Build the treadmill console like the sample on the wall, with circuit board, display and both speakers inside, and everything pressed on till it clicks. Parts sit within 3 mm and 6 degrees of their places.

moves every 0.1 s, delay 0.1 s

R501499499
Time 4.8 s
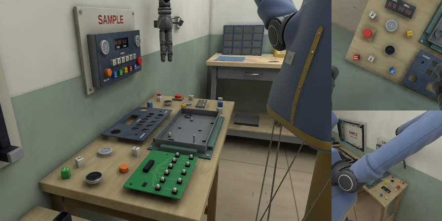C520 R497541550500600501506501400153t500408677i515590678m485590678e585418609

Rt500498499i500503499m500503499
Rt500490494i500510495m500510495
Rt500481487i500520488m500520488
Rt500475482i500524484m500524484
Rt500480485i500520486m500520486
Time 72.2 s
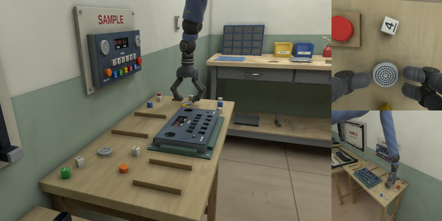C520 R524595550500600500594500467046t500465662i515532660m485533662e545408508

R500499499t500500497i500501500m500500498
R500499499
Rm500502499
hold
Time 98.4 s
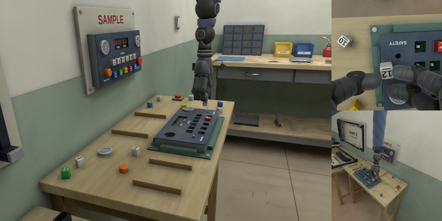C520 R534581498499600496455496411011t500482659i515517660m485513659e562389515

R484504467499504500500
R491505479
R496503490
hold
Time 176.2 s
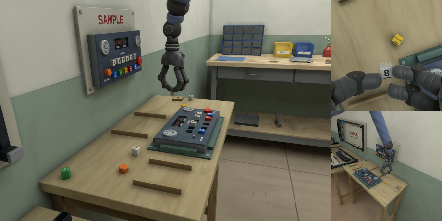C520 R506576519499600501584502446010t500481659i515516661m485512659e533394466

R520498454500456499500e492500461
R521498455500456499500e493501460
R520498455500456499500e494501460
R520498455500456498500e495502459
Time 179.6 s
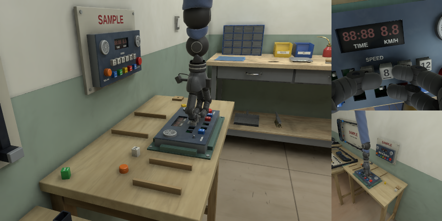C520 R526588470502600505551495586010t500481659i515516661m485511659e529394442

Rt500501500i500499500
R501497500t500499500i500501500m500501500
R501495502501500499500t500497500i500502500m500503500
R504494512507500496500t500496500i500504500m500504500e498502490
R506495520511500493500t500496500i500505500m500509501e498504496
R504501514508500495500e496508504
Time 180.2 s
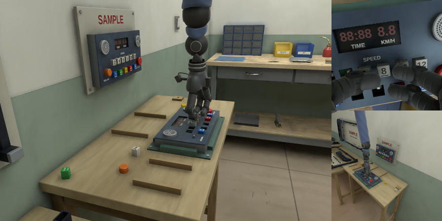C520 R527587473507599512550487585016t500478659i515519661m485514659e529393440

R502508506t500499499i500502499
R502510502m500503500
R502510501
R502509501t500497503
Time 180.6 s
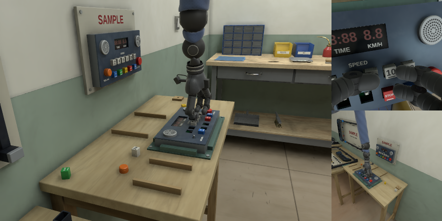C520 R527589476509598516550482585019t500480655i515521660m485521660e528396442

Rt500496505
Rt500495506
Rt500494507
Rt500493508
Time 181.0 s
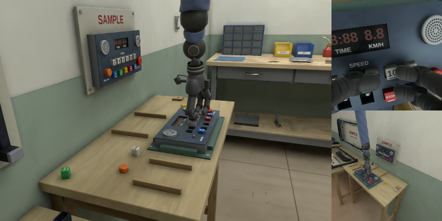C520 R527589476508599514550484585018t500481655i515521660m485521660e528396444

R502510502t500492508
R502513502t500491509
R503513502t500490509
Rt500489510
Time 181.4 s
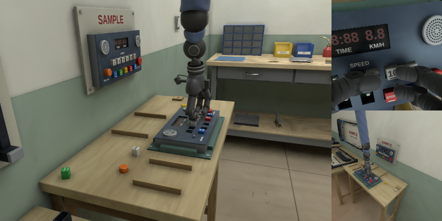C520 R527589476507599513550485585018t500481656i515521660m485521660e528396445

Rt500488510
Rt500487510
R503511502t500486511
R503503502
R502492502t500485511e500498484
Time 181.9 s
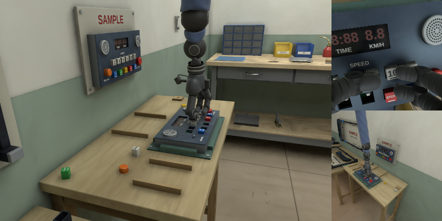C520 R527589476507599513550485585019t500481656i515521660m485521660e528396445

R502473501t500486509e509482480
R502458504503503499500e518468484
R504459522502513502500t500504496e518471506
R504472543501524504500t500510493e513484530
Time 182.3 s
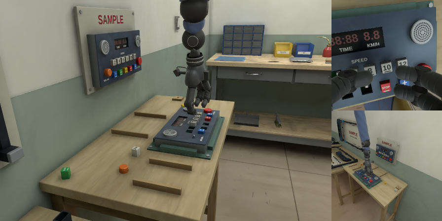C520 R527576478509598516554482582033t500466667i515521660m485521660e536383441

R503488557500531504500t500510493e506498545
R501498561499534505500e502507550
R500501561499534505500e502510549
R501500559500534504500
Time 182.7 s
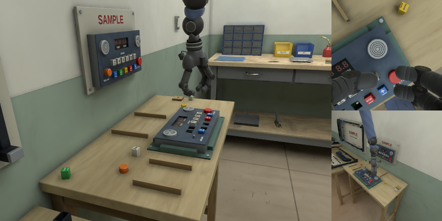C520 R528571503508599510587488548023t500476659i515521660m485521660e540382462

R503498558500534504500
R503498559500534504500
R503499560499534503500
R502500561499535503500
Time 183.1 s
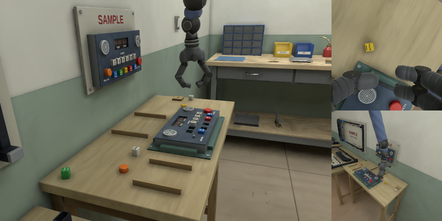C520 R528571529506600505600494497023t500476659i515521660m485521660e544386482

R501500561499535502500
R501501560499534502500
R501507557499532502500
R502517549499528501500
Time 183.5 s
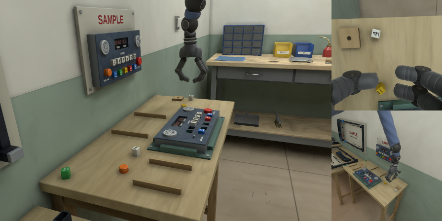C520 R529572557504600499584497447023t500476659i515521660m485522660e549393501

R502532530499518501500
R501543510
R500538499501501500500
R501524497
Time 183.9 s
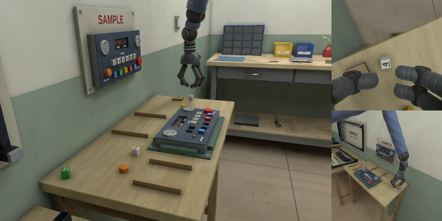C520 R529588568503600496571495429023t500476659i515521660m485522660e547409512

R501510498
R501501499
hold
hold
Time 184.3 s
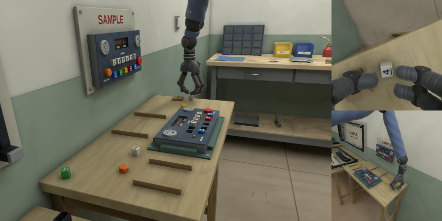C520 R529592568503600497570496429023t500476659i515521660m485522660e546411512

hold
hold
R500499499
R500499498
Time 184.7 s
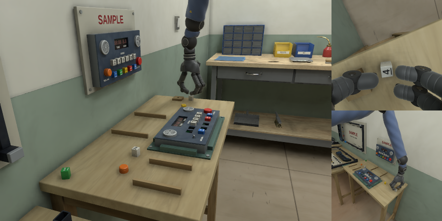C520 R529592568503600497571496429023t500476659i515521660m485522660e546411512

hold
hold
hold
R501502499
R500505499
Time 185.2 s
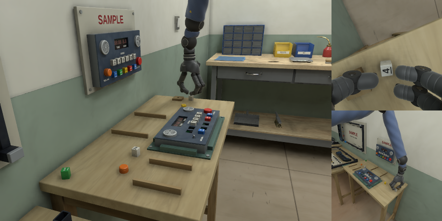C520 R529592567503600497571496429023t500476659i515521660m485522660e546411512

R500506499
R501505499
hold
hold
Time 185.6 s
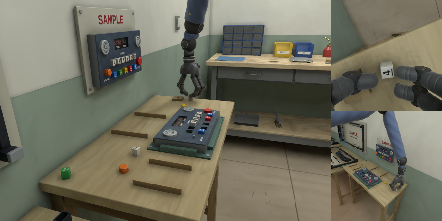C520 R529595567503600497571496429023t500476659i515521660m485522660e545413513

hold
hold
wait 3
Rt500504499i500495500m500495500
hold
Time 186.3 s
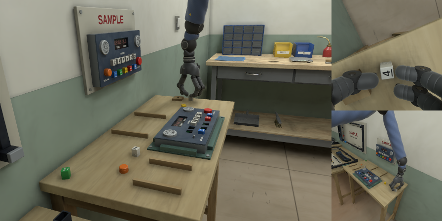C520 R529595567503600497571496429023t500477659i515521660m485521660e545413513

Rt500503500i500495500m500495500
Rt500503500i500495500m500495500
Rt500503500i500497500
Rt500504500
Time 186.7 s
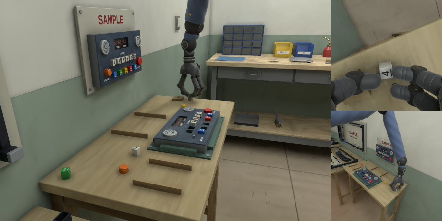C520 R529595567503600497571496429012t500481659i515516660m485515660e545413513

Rt500500499m500500499
Rt500501498i500497498m500499499
hold
Rt500503498i500496498m500498499
Rm500498500
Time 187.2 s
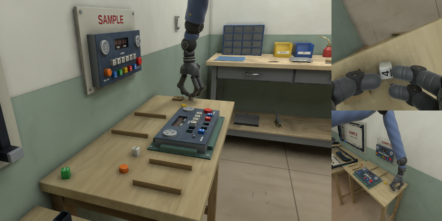C520 R529595567503600497571496429012t500481658i515516660m485513659e545413513

hold
hold
R501489499
R501477498
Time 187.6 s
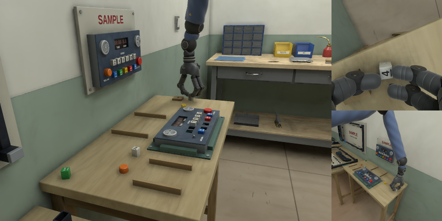C520 R529594567503600497571496429011t500481658i515516660m485512659e546412512

R501464490501499500500
R500457480500498500500e505467482
R497463463500497500500
R495477448500496500500
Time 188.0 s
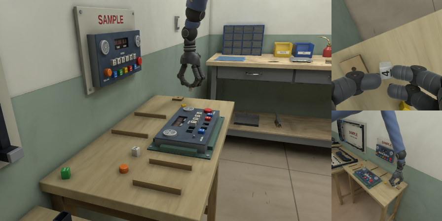C520 R528578558502600498573497431011t500481658i515516660m485512659e549396504

R495489441500496499500
R495496439500496499500
R495499439499496499500
R495498440499495499500
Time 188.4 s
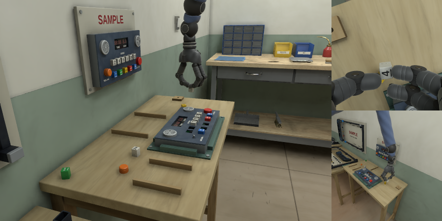C520 R525576531503600498577497436011t500481658i515516660m485512659e549387495

R496498440500495500500e494495482
R496498439500496500500e494497483
R496498439499496499500e494499486
R495498440499496499500e494500487
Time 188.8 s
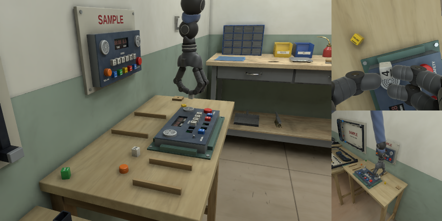C520 R523576504504600499581496441011t500481658i515516660m485512659e548383486

R496498440499496500500e493501487
R496498440499496500500
R496498441500496500500
R496499441500496500500e489507486
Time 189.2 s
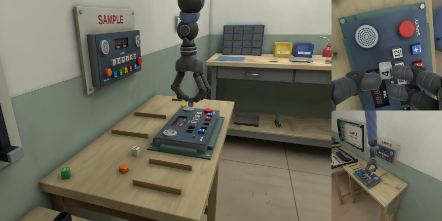C520 R520576477504600499584496447011t500481658i515516660m485512659e545382479

R497504444499496499500e485512486
R497510450499496499500
R498515467499497500500
R499516485500499501500
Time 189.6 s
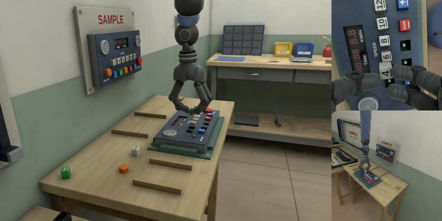C520 R518581456505600499587495451011t500481658i515516660m485512659e539388474

R500509496
hold
hold
R502498500
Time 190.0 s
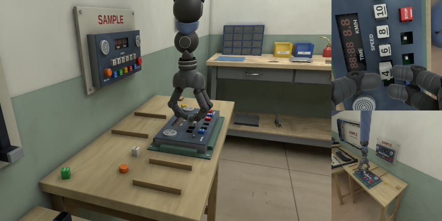C520 R518583454505600499587496451011t500481658i515516660m485512659e538390474

hold
hold
R502499501t500503500i500495498
hold
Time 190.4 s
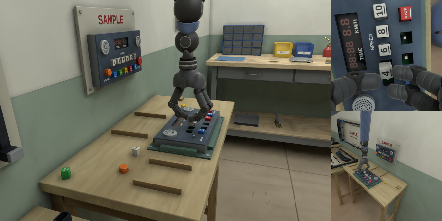C520 R518583454505600499587496451011t500481658i515516660m485512659e538391475

hold
hold
R503500500499498503500
R504502499499497506500
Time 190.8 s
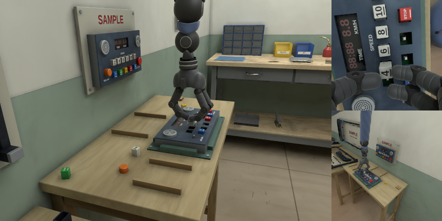C520 R518584454503600499588497452011t500481660i515515660m485512659e538391475

R503502499
R502501500500500502500
R502502500
R502502500
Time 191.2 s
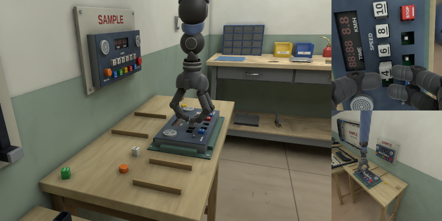C520 R519585454499600499589500454011t500481660i515515660m485512659e537392476

R501503501
R501505501
R502506500
R502505500
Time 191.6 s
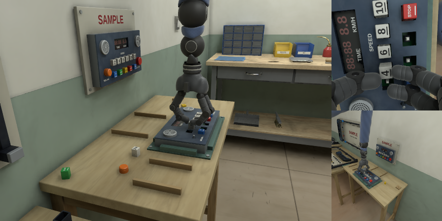C520 R519588454499600499589500453011t500481660i515515660m485512659e536394477

R501502500
hold
hold
hold
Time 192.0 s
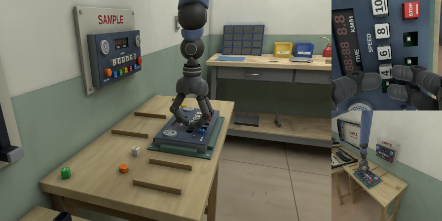C520 R519589454499600499589500453011t500481660i515515660m485512659e536395477

Rt500504498
R502499500t500502499i500498499
R502500500t500499500i500499500
R501498500t500498500i500502500m500502500
R501493500t500497500i500503500m500503500e501497497
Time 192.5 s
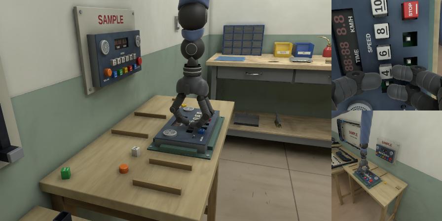C520 R519589454499600499589500453011t500480660i515515661m485512659e535396477

R507490499497500495500t500495500i500506500m500509500e502496499
R518492498494499485500t500497500m500508501
R518498499494499484500t500499499
R509505500496500491500
